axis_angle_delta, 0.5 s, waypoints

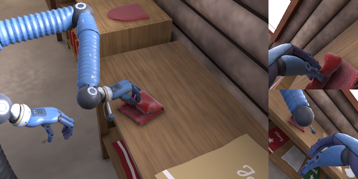R 621 69 962, 12 13 -98, 66 73 18, 35, tips 15 16 144, 23 66 143, 6 66 142, -10 68 138. L 756 415 865, 29 49 -82, -42 -71 -57, 4, tips 15 -25 144, 23 -45 143, 7 -44 144, -11 -42 138. Camera 1099 -407 1710, -29 69 -66, 92 39 0

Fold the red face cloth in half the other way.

right position: 0.0 0.0 -0.1; gripper: 3.5; thumb: 0.0 -0.1 0.0; index: 0.0 0.0 0.0; middle: 0.0 0.1 0.0
left position: -0.4 -0.8 -2.4; rotation: -0.40 0.92 0.03 0.4; gripper: 0.0; thumb: 0.1 -2.1 -0.1; index: -0.4 1.3 -0.7; middle: -0.2 0.8 -0.5; ring: 0.0 -0.1 0.0
